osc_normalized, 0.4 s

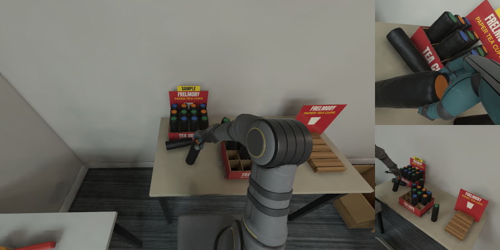R 505 88 906, 0 0 -100, 92 38 0, 37, tips 13 13 105, 17 65 105, 3 60 105. Base. Camera 21 157 1541, 70 -2 -71, -2 -100 0

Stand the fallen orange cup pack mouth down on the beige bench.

[-0.084, 0.203, 0.078, 0.000, 0.000, 0.000, 0.30, -0.001, 0.019, 0.001, 0.000, -0.013, 0.001, 0.000, -0.012, 0.000, 0.000, 0.000, 0.000]
